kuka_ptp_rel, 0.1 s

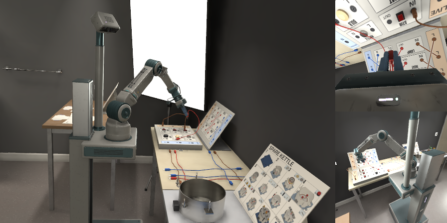R joints -46 44 10 81 -50 56 102, 539 434 186, 53 -19 -83, 34 94 0, 11. Torso joints 560. Base. Camera 170 -1601 683, 11 97 -23, 99 -9 7

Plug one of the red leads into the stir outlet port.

PTP_REL {A1 -0.78, A2 2.53, A3 -1.24, A4 0.26, A5 -1.19, A6 -2.27, A7 2.41}
GRIP(0.0)
